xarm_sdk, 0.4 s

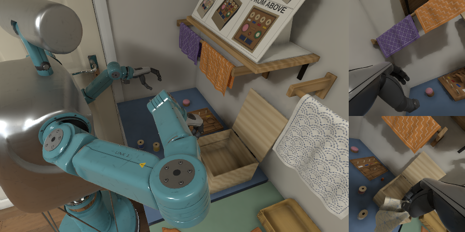R 432 -245 249, 1 0 -100, 99 -13 1, 0, tips 16 46 121, 21 57 125, 4 54 123. L 537 222 187, 50 -25 -83, -86 -9 -50, 54, tips 15 -13 124, 21 -81 125, 4 -81 126. Base. Camera 105 -642 807, 41 63 -67, 84 -54 2
right.set_servo_cartesian([431.9, -245.4, 248.7, 179.5, 0.0, 82.4])
right.set_gripper_position(0)
right.move_thumb(15.5, 46.1, 121.1)
right.move_index(21.0, 57.2, 124.5)
right.move_middle(4.4, 53.6, 123.2)
left.set_servo_cartesian([537.1, 222.1, 186.7, -149.0, -15.2, -92.9])
left.set_gripper_position(474)
left.move_thumb(15.4, -12.6, 124.1)
left.move_index(21.2, -81.2, 125.3)
left.move_middle(4.1, -81.1, 125.5)
base.move(0.0, 0.0, 0.0)

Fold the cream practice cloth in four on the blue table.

right.set_servo_cartesian([430.8, -223.5, 275.1, 176.9, -0.3, 87.7])
right.move_thumb(20.1, 73.2, 105.3)
right.move_index(19.6, 34.4, 113.4)
right.move_middle(4.5, 45.9, 119.0)
left.set_servo_cartesian([532.6, 212.2, 181.1, -149.3, -28.2, -93.2])
left.set_gripper_position(493)
left.move_thumb(15.5, -12.2, 124.1)
left.move_index(21.2, -81.8, 125.3)
left.move_middle(4.1, -81.6, 125.5)
base.move(0.0, 0.3, 0.0)
